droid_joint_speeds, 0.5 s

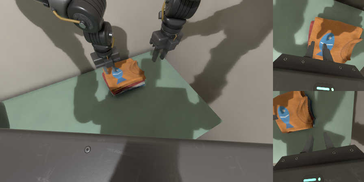R joints 120 17 -104 107 -69 23 -27, 494 -76 207, 6 13 -99, 51 -86 -8, 34. L joints 120 19 -117 119 -66 11 37, 474 159 130, 11 6 -99, 51 -86 0, 27. Torso joints 630. Base. Camera 118 4 530, 51 3 -86, 5 -100 0

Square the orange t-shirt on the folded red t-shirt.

[0.00, 0.00, 0.00, 0.00, 0.00, 0.00, 0.00, 0.69, 0.21, -0.05, 0.04, -0.22, -0.05, 0.31, -0.16, 0.60, -0.002, 0.000, 0.000, 0.000]
